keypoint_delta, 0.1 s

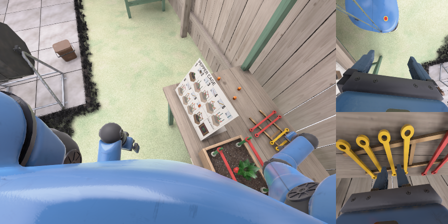R 728 871 238, 37 89 25, -56 0 83, 27. L -198 718 162, 0 100 0, -98 0 19, 94. Base. Camera 1604, 0 90 44, 100 0 0

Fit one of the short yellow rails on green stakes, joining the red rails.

R499504499501501501501501501 B500500500
